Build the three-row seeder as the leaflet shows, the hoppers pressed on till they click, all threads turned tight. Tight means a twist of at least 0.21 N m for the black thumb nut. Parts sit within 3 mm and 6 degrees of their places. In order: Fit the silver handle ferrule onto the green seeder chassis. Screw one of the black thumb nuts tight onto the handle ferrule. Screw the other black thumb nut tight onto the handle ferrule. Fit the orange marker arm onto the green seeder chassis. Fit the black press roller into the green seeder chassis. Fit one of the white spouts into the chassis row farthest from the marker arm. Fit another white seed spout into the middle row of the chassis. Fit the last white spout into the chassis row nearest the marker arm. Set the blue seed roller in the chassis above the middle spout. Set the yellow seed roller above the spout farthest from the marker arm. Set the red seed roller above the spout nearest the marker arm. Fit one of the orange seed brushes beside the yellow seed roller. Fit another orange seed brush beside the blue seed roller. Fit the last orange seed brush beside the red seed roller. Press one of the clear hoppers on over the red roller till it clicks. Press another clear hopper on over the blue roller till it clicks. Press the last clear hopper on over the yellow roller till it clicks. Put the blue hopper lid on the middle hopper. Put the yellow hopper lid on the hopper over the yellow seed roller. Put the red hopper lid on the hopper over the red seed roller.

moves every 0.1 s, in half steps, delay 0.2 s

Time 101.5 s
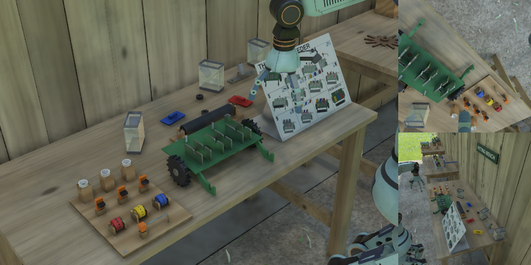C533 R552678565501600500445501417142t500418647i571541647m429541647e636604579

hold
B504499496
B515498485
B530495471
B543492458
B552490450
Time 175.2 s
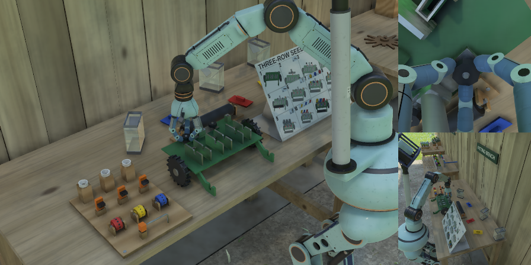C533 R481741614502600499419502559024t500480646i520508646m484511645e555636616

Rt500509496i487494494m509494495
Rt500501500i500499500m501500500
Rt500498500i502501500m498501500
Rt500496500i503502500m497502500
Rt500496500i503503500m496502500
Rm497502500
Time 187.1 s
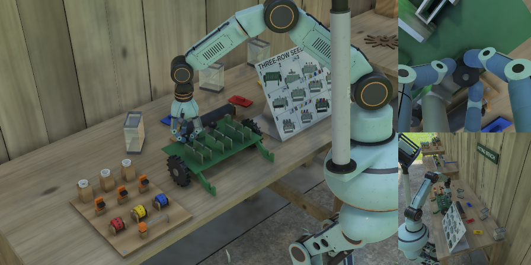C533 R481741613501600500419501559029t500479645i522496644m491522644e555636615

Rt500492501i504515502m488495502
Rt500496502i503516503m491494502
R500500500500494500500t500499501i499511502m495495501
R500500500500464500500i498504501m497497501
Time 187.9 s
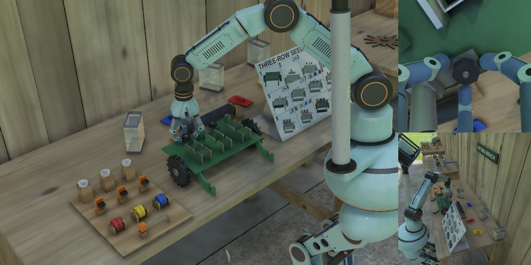C533 R481741614502600500402502519040t500472647i525514646m476515647e555636615

R500502500499422502500
R500500500500452500500
R500500500500484500500
hold
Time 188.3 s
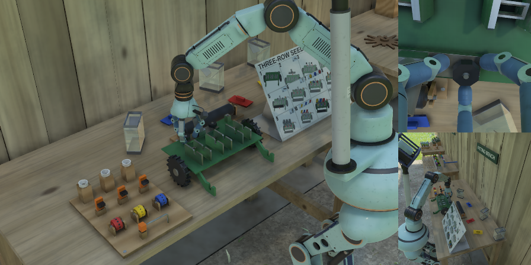C533 R481741614501600500406501467040t500472647i524514646m476515647e555636615

hold
Rt500506500i495497500m505496500
Rt500513500i490494500m511493500
Rt500513500i490494500m511493500
Rt500503499i496498499m505497498
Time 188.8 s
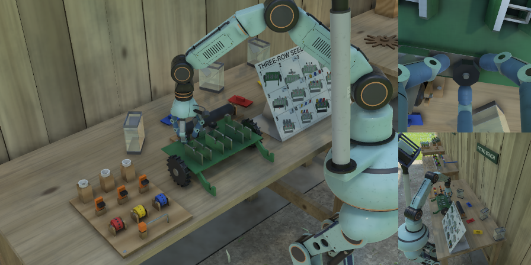C533 R481741614501600500406501466035t500475647i522513647m478513647e555636615

Rt500513492i482490489m518490489
Rt500523485i470483478m529483477
Rt500521488i474485483m526485482
Ri474486483
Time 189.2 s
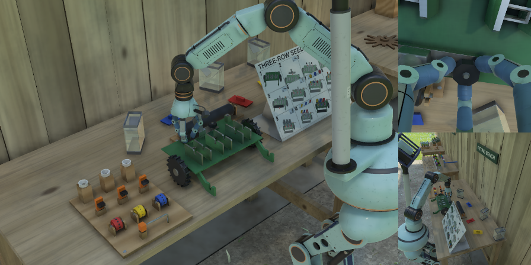C533 R481741614501600500406501466025t500480646i519510646m483510647e555636615

R500496500500506500500
R500496500500536500500
R500498500501568498500
R500498500501584498500t500522488i471487481m526483481
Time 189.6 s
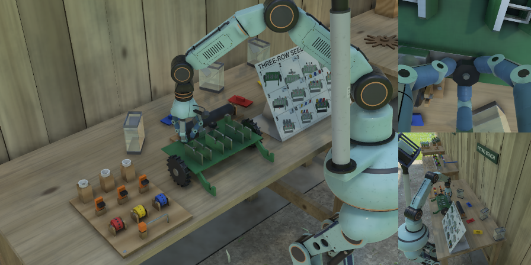C533 R481741614501600499404501471024t500481646i519509646m483510646e555636616

R498496499500586500500t500524486i466489477m527478478
R498496499502586501500t500526484i461491474m527473475
R498496499502582501500t500527483i459494473m525469474
R497494498499552502500i458499474m521466474
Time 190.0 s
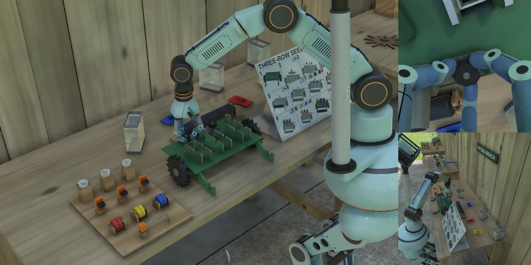C533 R481742614502600500405502531024t500482645i522500645m491517645e555636615

R494494498t501526484i457503475m518462474
Rt501526484i457505476m516460474
R498494503502502501500t501527483i460507477m517458473
Rt501527483i462509479m518457472
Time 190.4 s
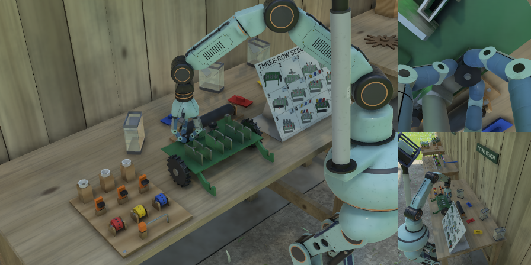C533 R481742613502600499419502558022t500483645i518496643m492520644e555636615

Rt501527483i461511479m517455471
Rt501521488i467504482m520463475
Rt500507497i489500496m507486495
Rt500499500i501500500m499501500
Rt500497500i502502500m497502500
Rt500496499i503504499m495502500
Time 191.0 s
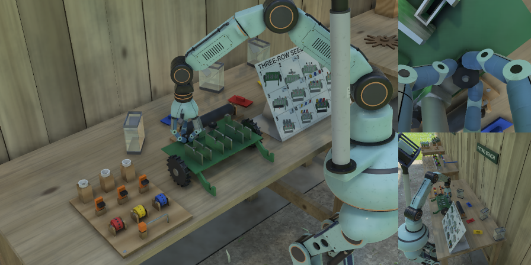C533 R481742613502600500419501559025t500481645i519495643m492520644e555636615

Rt500493500i505511501m488499501
Rt500492501i504518503m488496502
Rt500496501i504517503m491495502
R500500500500494500500t500499501i500510502m494495501
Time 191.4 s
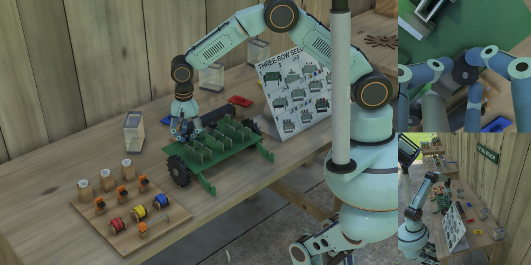C533 R481741614501600500419501559035t500475645i525501644m484521645e555636615

R500500500500464500500i499503501m497496501
R500500500500432500500i498500500
R500500500500418500500m499499500
R500500500500416500500
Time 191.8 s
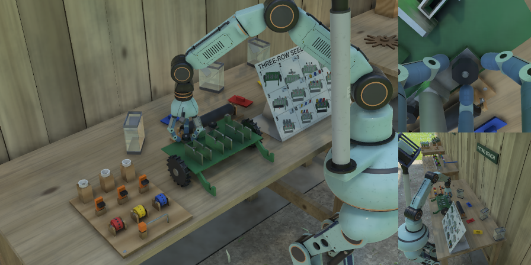C533 R481741614501600500409501542041t500472646i525514647m477515647e555636615

R500500500500416500500
R500500500500422500500
R500500500498452499500
R500500500498484499500
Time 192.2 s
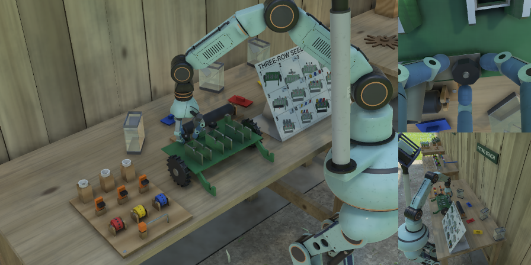C533 R481741614501600500402501480040t500472646i525514646m476514646e555636615

hold
hold
Rt500512500i490495500m510494500
hold
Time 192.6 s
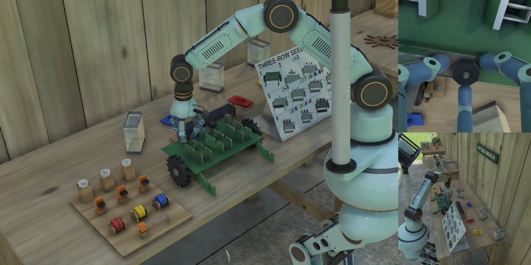C533 R481741614502600500406501466040t500472646i525514646m476514646e555636615

Rt500511500i490494500m510494500
Rt500505497i493496496m506496496
Rt500517490i478487486m520488486
Rt500525484i469482476m530482476
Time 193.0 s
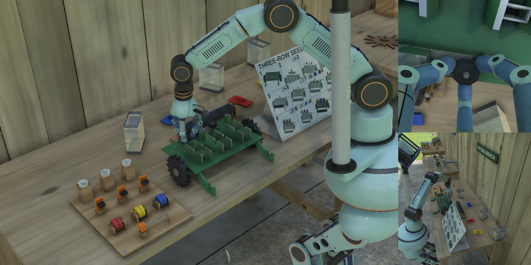C533 R481741614502600500406501466026t500480648i519511648m482511648e555636615

Rt500521488i474485482m525486483
Rt500520489
R498498499502518501500t500522487i471484480m527484481
R498498499502554501500t500522488i472484481m526485482
R500498500500578500500t500523487i470485480m527484481
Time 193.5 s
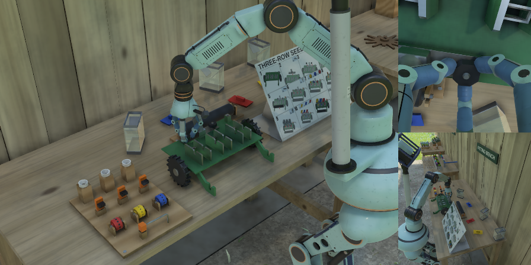C533 R481741614502600500405502468024t500481646i519510646m483510646e555636615

R500498500500584500500t500525485i466486476m528480477
R498496499500586500500t500527483i461488472m528475474
R498496499500586500500i460492473m525472475
R498496499500566500500i459496474m522468476
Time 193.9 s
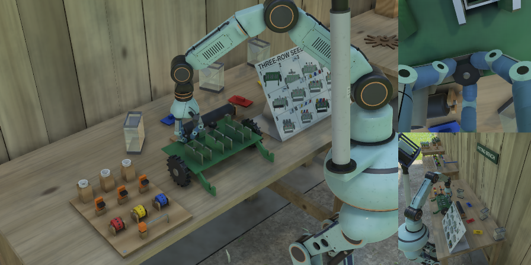C533 R481742614502600500403502524024t500482645i522501645m490517644e555636615

R496494499502532501500t501526484i458501475m518464476
R494494498500512503500t501525484i457504475m515461476
Rt501526484i456505475m514460475
Rt501526484i456507475m513458475
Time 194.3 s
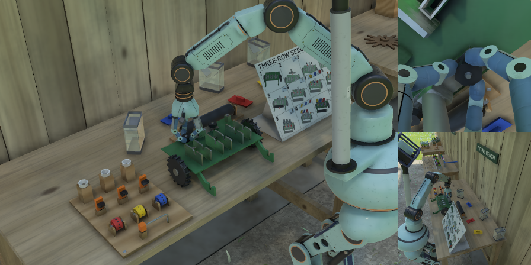C533 R482742614502600500418502558025t500483644i522496644m496520643e555636615

Rt501514493i473498487m514476486
Rt500501500i500500501m501500500
Rt500498500i502501500m499501500
Rt500497499i504503500m497502499
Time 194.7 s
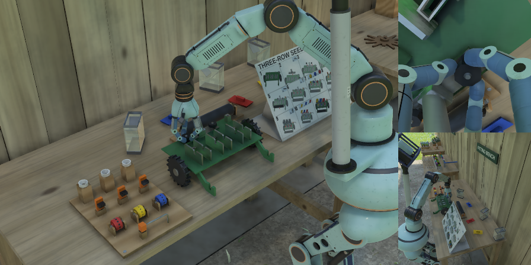C533 R481742614502600500419502558026t500481645i522495644m495521643e555636615

Rt500493500i506508501m489502501
Rt500491501i506512502m484498503
Ri502512502
Rt500497501i499510502m490495502
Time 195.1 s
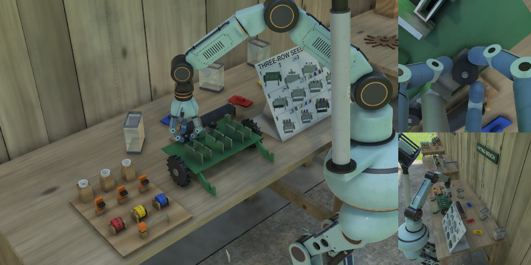C533 R481741614501600500419501559038t500473646i528502645m486522644e555636615

R500500500500480500500i497507501m494495501
R500500500500444500500
R500484500500442500500i499503500
R500456500500468500500m499499500
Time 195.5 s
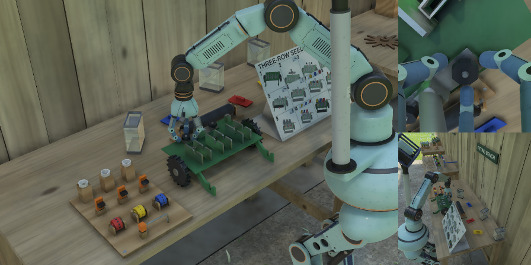C533 R481741614501600500407501537043t500470647i526513647m475515646e555636615

R500430500
R501418498
R500436500
R500470500
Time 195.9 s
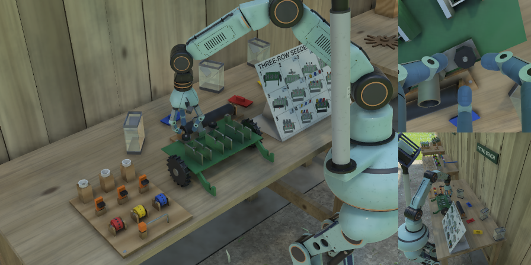C533 R481727614501600500404501529043t500470647i526515647m475515646e560631615

hold
hold
hold
hold
B499501501
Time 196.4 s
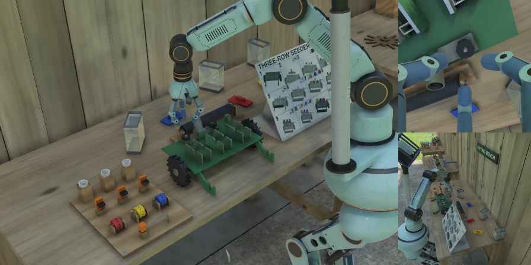C533 R481724614501600500404501529043t500470647i526515647m475515646e561630615

B497506505
B494512511
R498500496 B490518518
B487523522
B485528526
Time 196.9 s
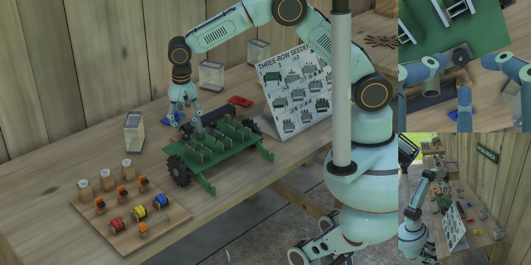C533 R479724604501600500403501526043t500470647i526515647m475515646e559630608

B483531529
B482533531
B481533532
B482533531
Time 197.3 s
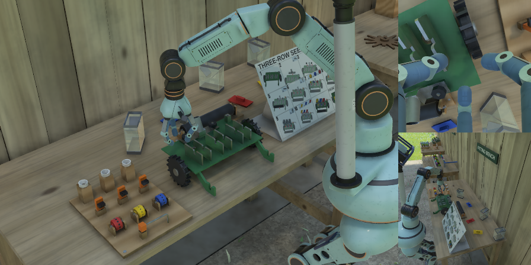C533 R474724577501600500402501518043t500470647i526515647m475515646e554630588

B482532530
B484529528
B486526525
B489521520
